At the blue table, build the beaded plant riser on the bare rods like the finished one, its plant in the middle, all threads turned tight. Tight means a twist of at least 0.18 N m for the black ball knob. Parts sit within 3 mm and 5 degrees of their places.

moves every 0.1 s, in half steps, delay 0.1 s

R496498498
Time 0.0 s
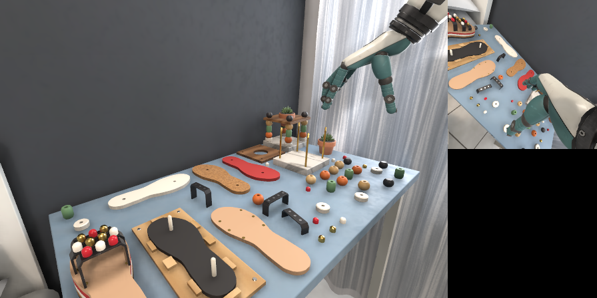C520 R567523368500600500419500559096t515488623i521606624m504606625r487607622l472604602e666470354

Rm500498500
Ri498500500m500481499r500489501l500498501
Ri496500500m500456485r500458494l502476507
Ri495500500m502445462r502436467l506446496
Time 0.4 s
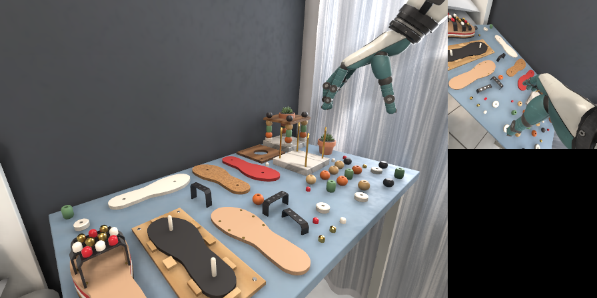C520 R567523368500600500419500559096t515488623i520606624m504595625r487600622l472602603e666470354

Rm502458456r503449447l507439468
Ri498500500m502482468r502476456l504462454
Rl502488463
Rm500499494l500500483
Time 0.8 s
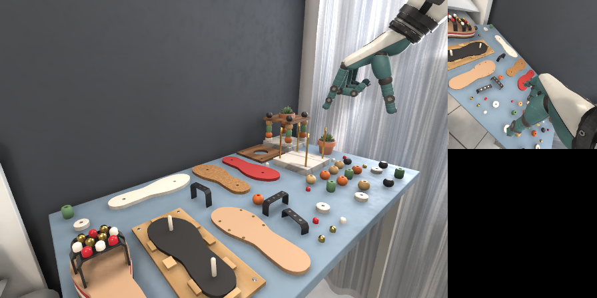C520 R567523368500600500419500559071t515488623i516604624m506544580r490540572l478538570e666470354

Rm500500496r500501495l501500494
Rr500500498
R496498495498502501500m500500498r500500498
R491498491494504505500r500500498
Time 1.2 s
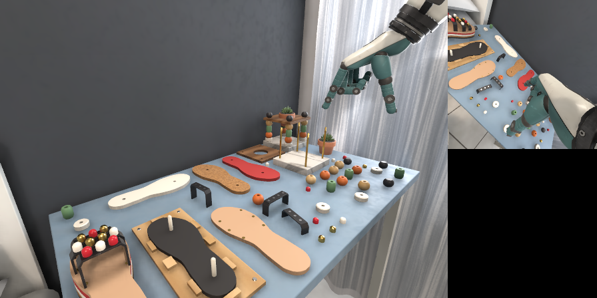C520 R567523368500600500419500559072t515488623i516605624m506544575r490540568l479539560e666470354

R487498485490506510500r500500498
R480498480487508512500
R476498473483510515500
R473496470479512518500
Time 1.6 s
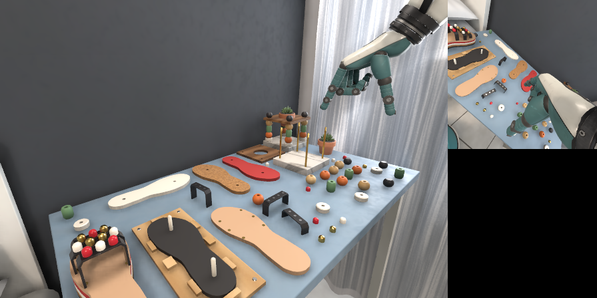C520 R564523365493599492422499563072t515488623i516605624m506544574r490540566l479539559e666471353

R470494465472516523500
R467492462467518526500
R462490458464520529500
R461484457460522529500
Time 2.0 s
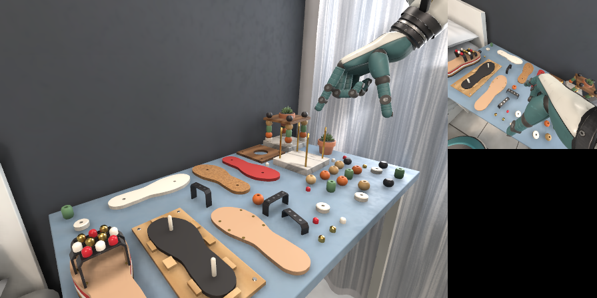C520 R558521357475593474430501572072t515488623i516605624m506544574r490540566l479539559e667474352

R461480457454526531500
R459474458448528533500
R459468461443530534500
R461462464439532535500
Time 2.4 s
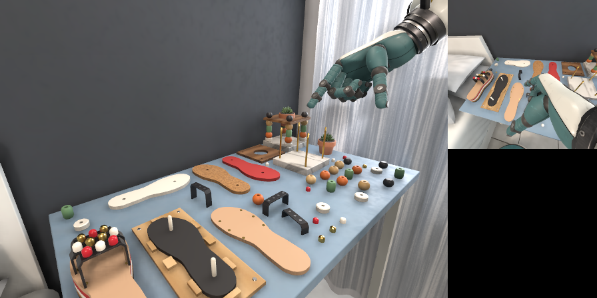C520 R551517349453576455441511580072t515488623i516605624m506544574r490540566l479539559e667480350

R463458470434532536500
R465452476427534536500
R471450484423534537500
R477448492418534537500
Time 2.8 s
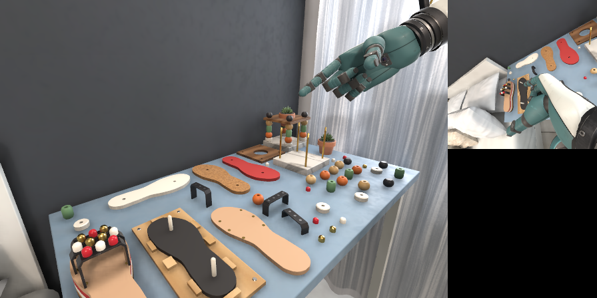C520 R542508342426535442455538581072t515488623i516605624m506544574r490540566l479539559e667487346

R482448503416536537500
R489448513411536538500
R497452522408534540500
R504456532405534542500
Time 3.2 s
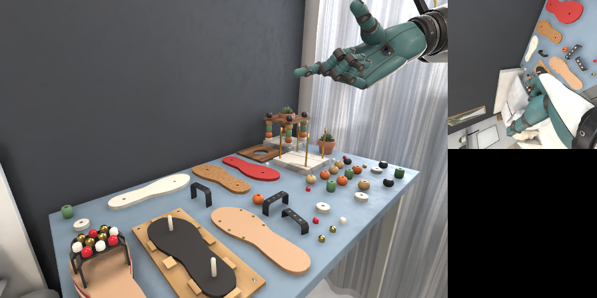C520 R539494344411476462458573553072t515488623i516605624m506544574r490540566l479539559e669493341

R511456542401534545500
R519452550399534552500e503534463
R528452562398534560500e497536458
R539456571397536565500e493542456
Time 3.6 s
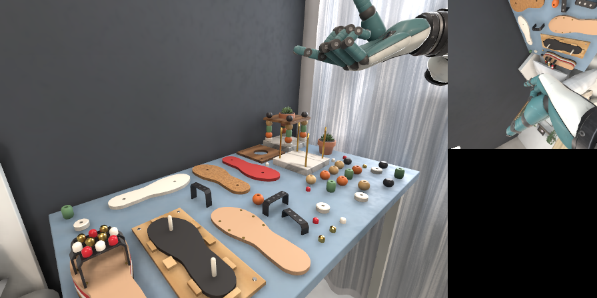C520 R543484356423439516439579509072t515488623i516605624m506544574r490540566l479539559e670500333

R550466575396534571500
R560486575397534575500
R565506572399534576500
R570526565402536579500
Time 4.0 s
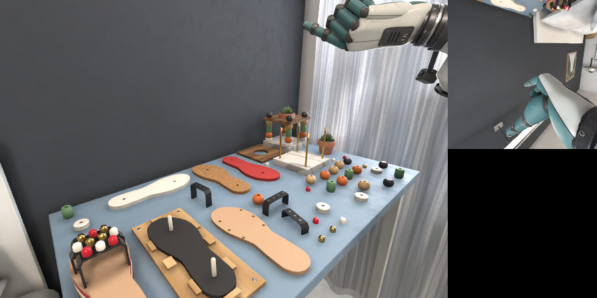C520 R556480375465447577408535482072t515488623i516605624m506544574r490540566l479539559e669507325

R571538557409538579500
R570542548415540580500
R562542541422538577500
R552548534425538577500
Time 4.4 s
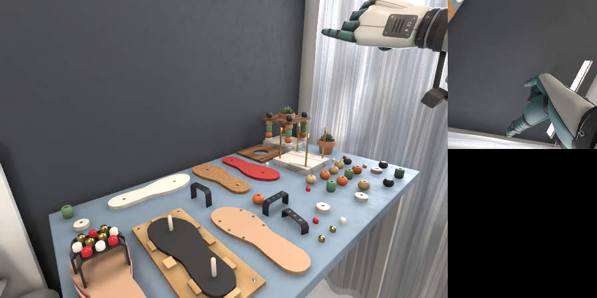C520 R572490388505500600403475504072t515488623i516605624m506544574r490540566l479539559e665516315

R536558526427538576500
R521566515427536573500
R505566504429534569500
R493564490433532564500
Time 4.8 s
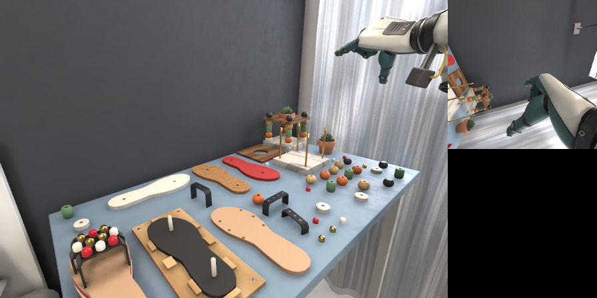C520 R580506392513557581433445549072t515488623i516605624m506544574r490540566l479539559e657521311

R483562480435530557500
R477558472438528550500
R474552467443526544500
R470544462448524538500
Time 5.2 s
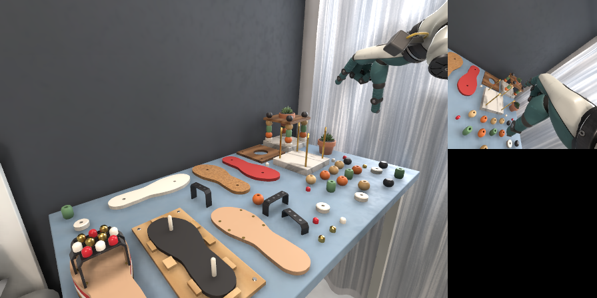C520 R577519388500587549464454581072t515488623i516605624m506544574r490540566l479539559e646526309

R467536462452520533500
R466528463457516526500
R469520468464512522500
R470512472470510520500
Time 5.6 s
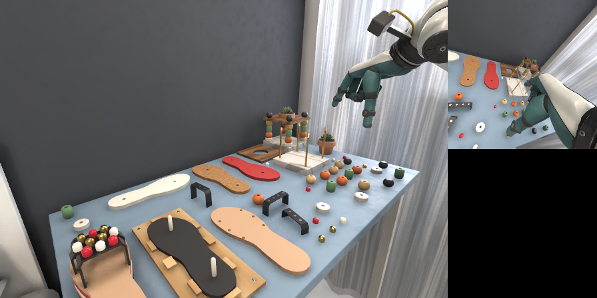C520 R570527379483597518485479597072t515488623i516605624m506544574r490540566l479539559e638529307

R472506478476508515500
R474502484482506513500
R479500491487502509500
R485498493492500506500
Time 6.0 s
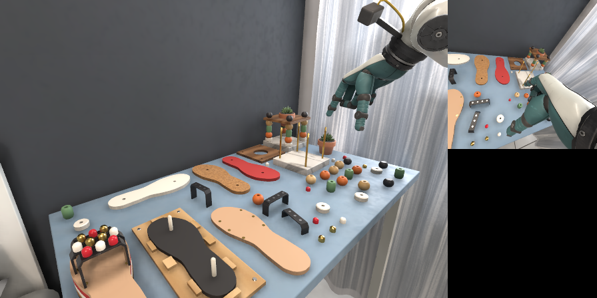C520 R565530374472596502493496600072t515488623i516605624m506544574r490540566l479539559e633529307

R492498496495500504500
hold
hold
hold
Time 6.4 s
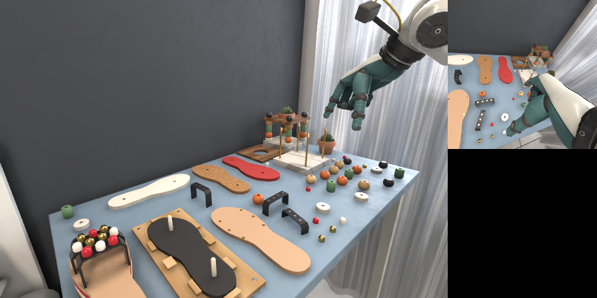C520 R563530373469595498493500600072t515488623i516605624m506544574r490540566l479539559e632529309

hold
R496496498
R495494496
hold
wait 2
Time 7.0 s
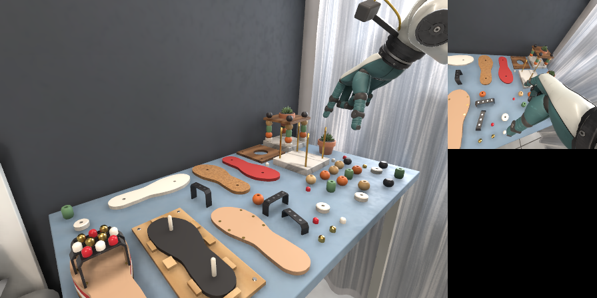C520 R562530373469595498493500600072t515488623i516605624m506544574r490540566l479539559e631529308

R499512498500492500500t500508502i500493502
R496530498502482499500t500512501i500489501
R493552500502466499500t500511501i500488501
R490570500500454500500t500511500i500488500
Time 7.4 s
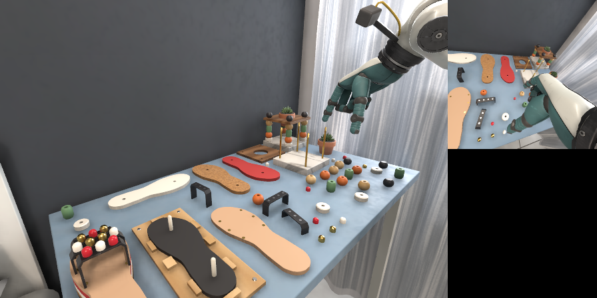C520 R562533373469595496487500599062t515494625i516599626m506544574r490540566l479539559e635529309

R491586501498446501500t500505500i500499500
R490592500498442501500t500512501i500488501m500500499r500501499l500500499
R490594500501442502500t500504500i500496500m501500500r500501500l500501500
R487594499501440502500t500503500
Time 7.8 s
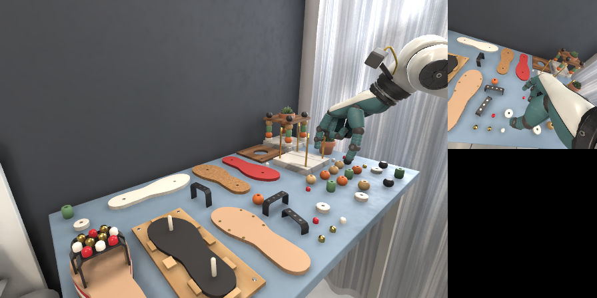C520 R560549373473595485453501588046t515505625i516589626m506544574r490540566l479539559e648524313

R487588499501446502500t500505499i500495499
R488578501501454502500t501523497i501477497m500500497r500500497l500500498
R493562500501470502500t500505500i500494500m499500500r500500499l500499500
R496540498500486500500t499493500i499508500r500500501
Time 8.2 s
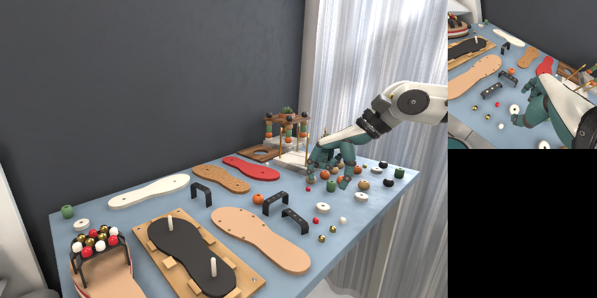C520 R559568373480595476423500564030t515515624i516577625m507544573r490541566l479540559e648523316

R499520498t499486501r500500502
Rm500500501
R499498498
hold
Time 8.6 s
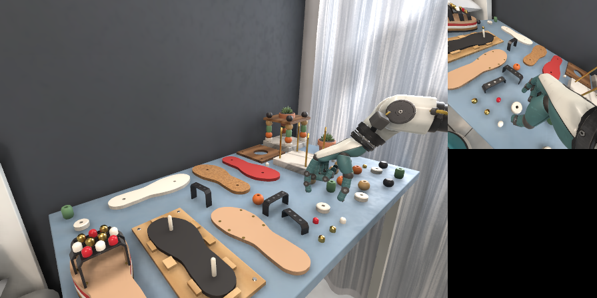C520 R558574373482595475420500559039t515509625i515584625m506544574r490540566l478539559e645524316

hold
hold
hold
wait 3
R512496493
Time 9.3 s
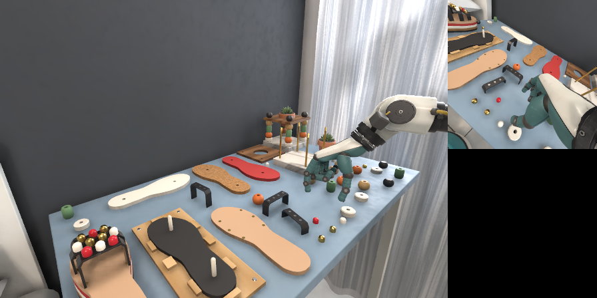C520 R558574373482595475420500560041t515508625i515585625m506544574r490540566l478539559e645524316

R526496488
R544498483
R555498480
R549498482
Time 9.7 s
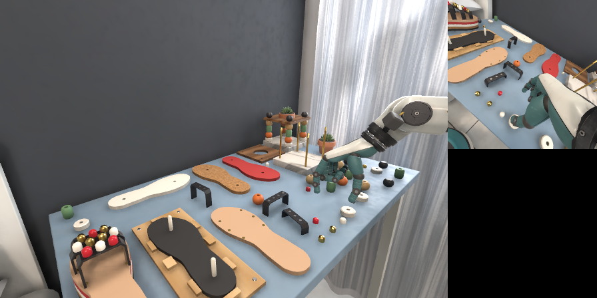C520 R565574371482595475420500560041t515508625i515585625m506544574r490540566l478539559e652521316

R535496487
R516498491
hold
R497498500
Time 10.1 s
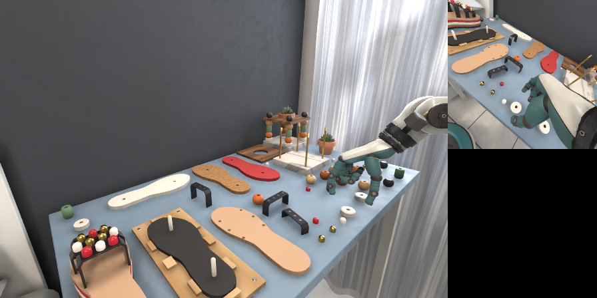C520 R571574369482595475420500559041t515508625i515585625m506544574r490540566l478539559e662516317

hold
hold
hold
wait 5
R499512498t500504500i500495500
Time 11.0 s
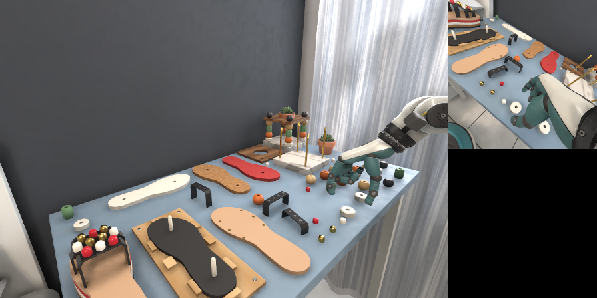C520 R571574369482595475420500559041t515508625i515585625m506544574r490540566l478539559e662516317

R498526497t500505500
R496534498i500494500
R496532498t500503500i500495500
R499528498t500503500i500495500
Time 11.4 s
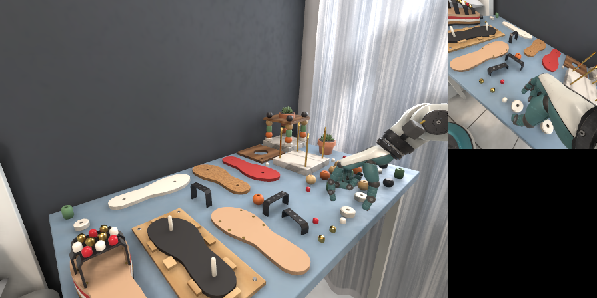C520 R571579369482595475420500559034t515512625i515580625m506544574r490540566l478539559e659519315

R499524498t500503500i500495500
R499514498t500504500i500495500
Rt500504500i500496500
Rt500505500i500496500
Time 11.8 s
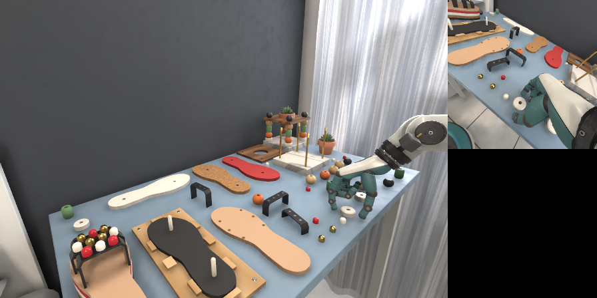C520 R571584369482595475420500559029t515515625i515574625m506544574r490540566l478539559e657521313

Rt500505500i500496500
Rt500506500i500496500
Rt500506499i500496500
Rt500506499i500496500
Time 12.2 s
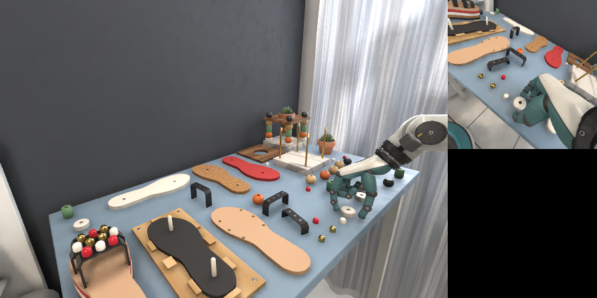C520 R571584368482595475420500559024t515517625i515570625m506544574r490540566l478539559e657521313

Rt500506500i500496500
Ri500495500
Rt500504500i500495500
Rt500503499i500498499
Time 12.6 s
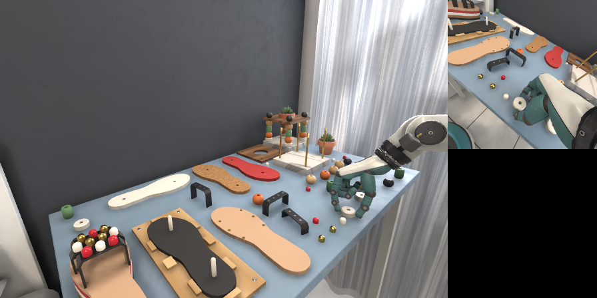C520 R571584369482595475420500559018t515522625i515566626m506544574r490540566l478539559e657521313

R499494498t500507498i501494498m500500498r500500498l501501499
R499480498t500511498i501490497m500500497r500500497l501501497
R496460505t500509498i501492498
R495440511t501505499i501495499m500500497r500500497l501500497
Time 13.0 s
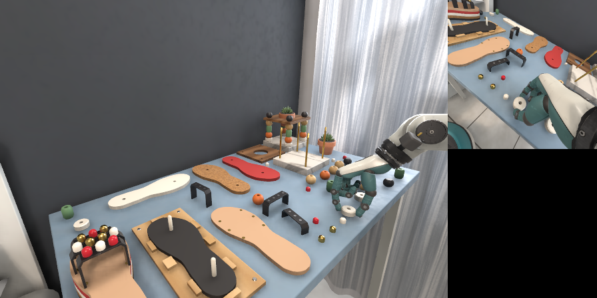C520 R571582368482595475420500560016t515523624i515565625m506544573r490540565l479539558e658520313

R494432522t501504499i501496499m500500497r500500497l500500498
R491432531i500496499m500500497
R489444533m500500497r500501498l500501499
R493458525
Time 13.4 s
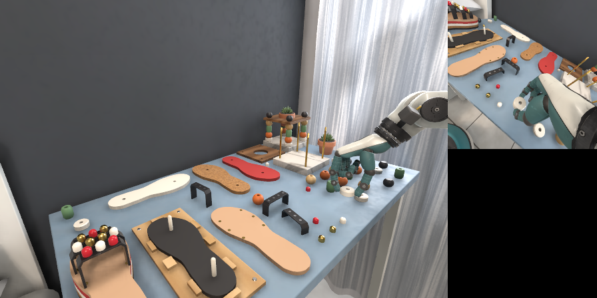C520 R570570373482595475420500560017t515523624i516565625m506544569r490540561l479540555e661515321

R495476514
R496488505
hold
hold
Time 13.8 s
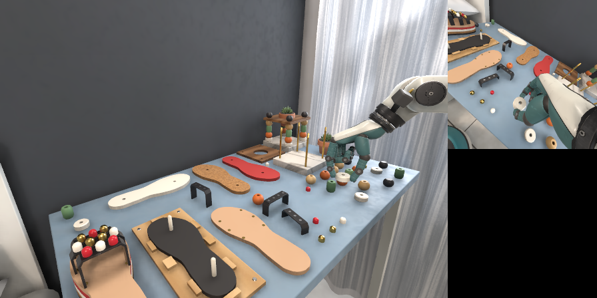C520 R569565376482595475420500559017t515523624i515565625m506544567r490541560l479541554e661512326

hold
B506499496
B516497489
B526495481
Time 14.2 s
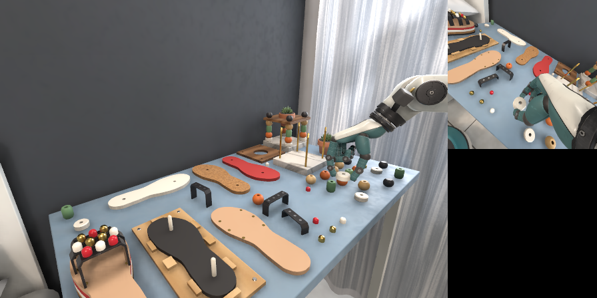C520 R570564377481595476420500560017t515523624i515565625m506544567r490541560l479541554e661512326

B535494475
B541493470
B544492468
B542492469
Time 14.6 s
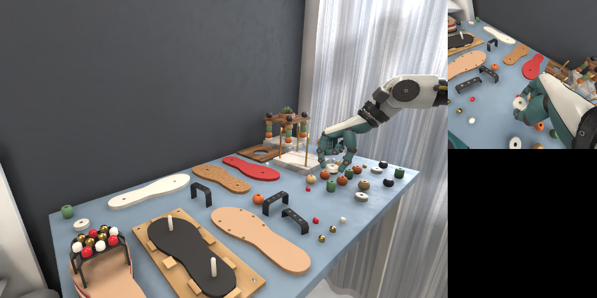C520 R568565392480595477425500566017t515523624i515565625m506544567r490541560l479541554e656512332

B539492472
B531494478
B522496484
B511498492
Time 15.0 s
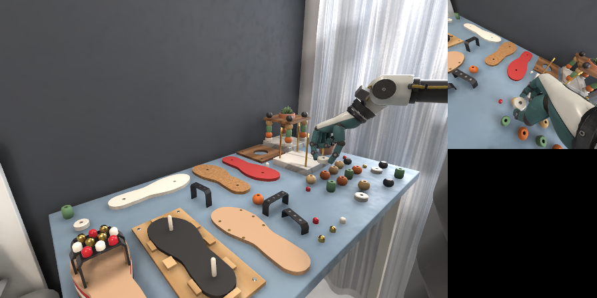C520 R569565406478595478431501572017t515523624i515565625m506544567r490541560l479541554e652512339

hold
hold
hold
hold
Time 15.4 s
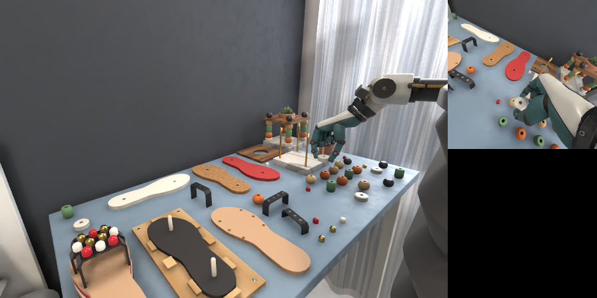C520 R570564406478595479431500572017t515523624i515565625m506544567r490541560l479541554e652511341

hold
R497498502
hold
hold
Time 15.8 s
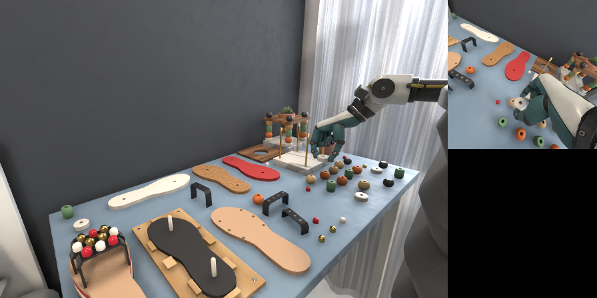C520 R570565407478595479431500573017t515523624i515565625m506544567r490541560l479541554e652512341

hold
R498482504
R498466511
R498444521
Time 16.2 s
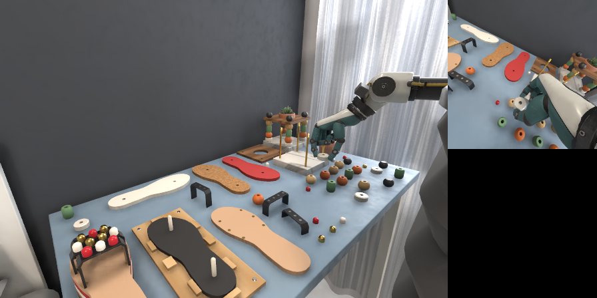C520 R570564407478595479431500573017t515523624i515565625m506544567r490541560l479541554e652511341

R498428528
R496424535
R497432540
R496450552
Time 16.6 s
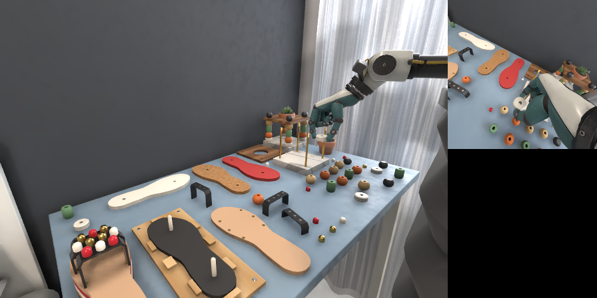C520 R569549414478595479431500573017t515523624i515565625m506544567r490541560l479541554e656503350

R498470561
R497488564
R497500557
R497508540i501495499m500500501
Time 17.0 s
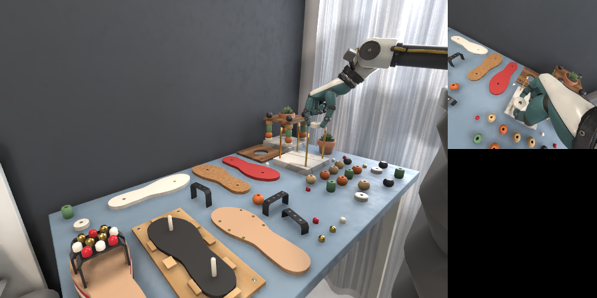C520 R569544425478595478431500573017t515523624i515565625m506544567r490541560l479541554e650501357

R497512520t500506499i501494499m500501500
R498508504t500505499i501495499m500500499r500501499l500500499
R499502498i500496499r500500499
Rm500500501
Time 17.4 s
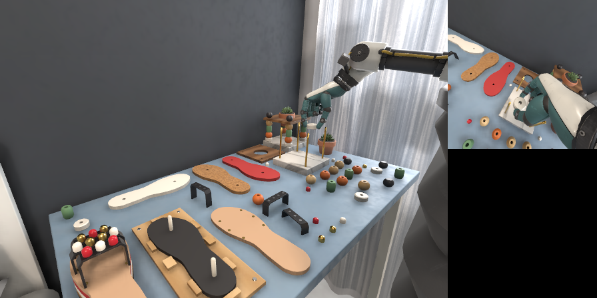C520 R569547430478595478431500573017t515523624i515565625m506544567r490542560l479541554e644505358

Rt501504500m500500501l500500501
Rr500500501
hold
hold
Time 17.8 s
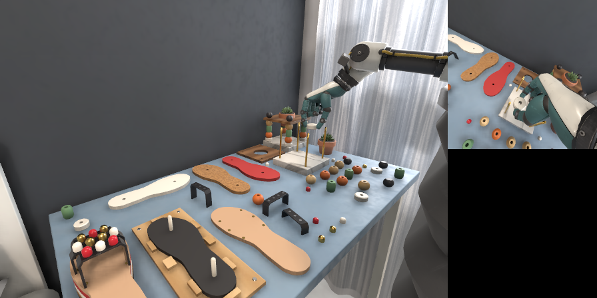C520 R569547430478595479431500573017t515523624i515565625m506544567r490541560l478541554e644505358

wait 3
R490498490
R484500482
R479502478
R480502480
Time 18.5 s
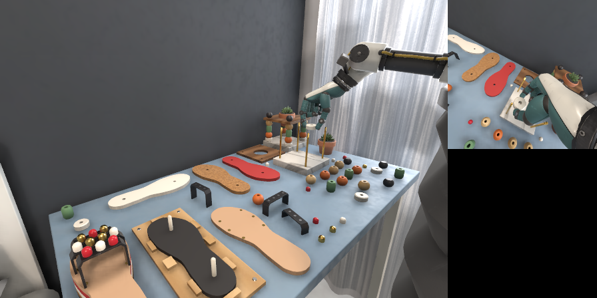C520 R568547429478595479431500573017t515523625i515565625m506544567r490541560l478541555e643506357

R488502487
R495504494
R499506498
R499506498
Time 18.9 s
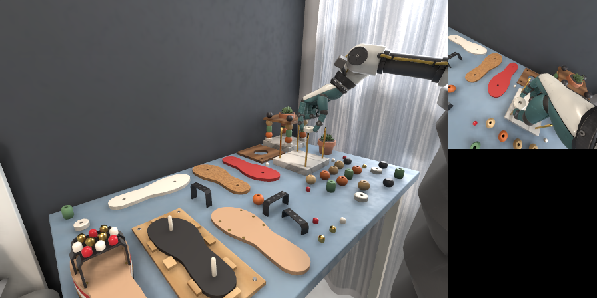C520 R565548426478595479431500573017t515523625i515565625m506544567r490541560l478541555e642508356

R499504498
R499504498
hold
hold
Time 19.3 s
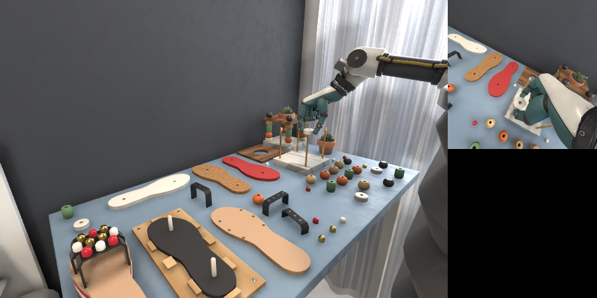C520 R565550426478595479431500573017t515523625i515566625m506544567r490541560l478541555e641509355

hold
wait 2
R498512497t499505499
R498528497
R498550497
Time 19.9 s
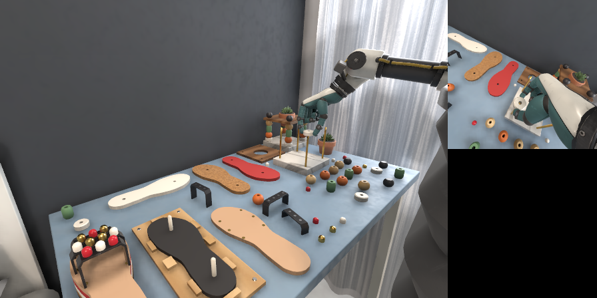C520 R565552426478595479431500573017t515523624i515566625m506544567r490541560l478541555e640510355

R499564498
R499574498
R499574498
R499566498t501504499i501495499
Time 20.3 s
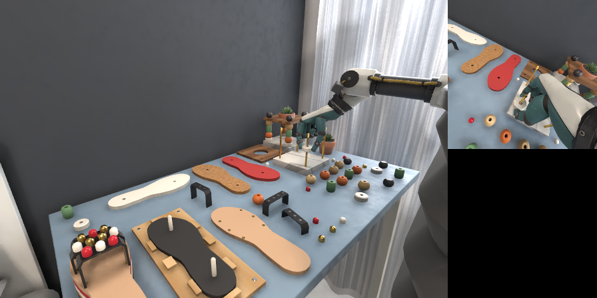C520 R565566426478595478431500573016t514523624i515566625m506544567r490541560l478541555e635515352

R499554498
R499536498
R500524497
hold
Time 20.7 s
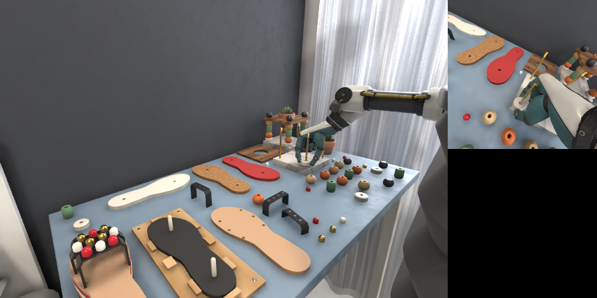C520 R565576426478595478431500573017t514523624i515566625m506544567r490541560l478541555e630518350

R499500498
hold
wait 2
Rt501502500i500498500
R499492498t500501500i500499500
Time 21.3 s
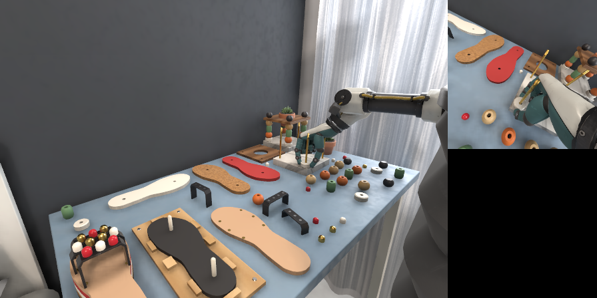C520 R565577426478595479431500573017t514523624i515566625m506544567r490541560l478541555e629518349

R499476498t500498500i500502500
R500456497t500496500i500504500
R500428497t500489500i500513500m500500502r500500501l500500501
R500406497t500486500i500517500r500500502l500500502
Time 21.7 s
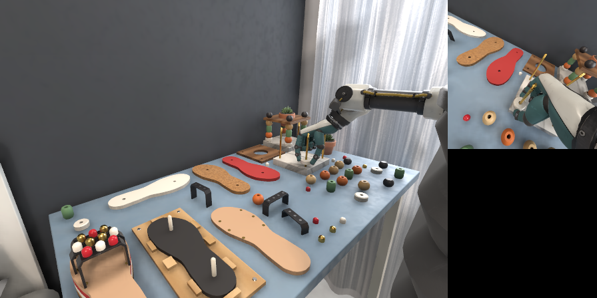C520 R565573426478595479431500573020t515521624i515568626m506544567r490541560l478541555e631517350

R499396498t500491500m500500505
R499400498m500500505r500500502l500500502
R502422496500502500500r500500502
R504448492500508500500
